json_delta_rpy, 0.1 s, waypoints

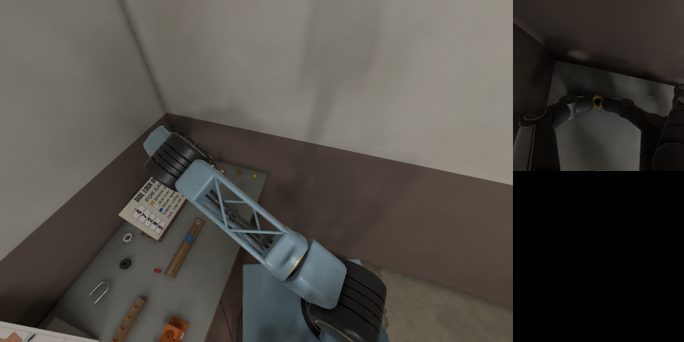R 796 556 10, 32 -14 -94, -21 -98 7, 12, tips 0 -20 158, 30 122 159, 0 16 160, -30 122 159. Base. Camera 17 200 819, 64 -3 -76, -4 -100 0

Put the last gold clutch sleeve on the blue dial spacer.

{"arm": {"position": {"x": 0.0, "y": 0.0, "z": 20.0}, "grip": 0.00, "thumb": {"thumb_x": 0.0, "thumb_y": 4.0, "thumb_z": -1.9}, "index": {"index_x": 0.0, "index_y": -10.3, "index_z": 8.0}, "middle": {"middle_x": 0.0, "middle_y": -7.5, "middle_z": -3.0}, "ring": {"ring_x": 0.0, "ring_y": -10.4, "ring_z": 8.0}}}
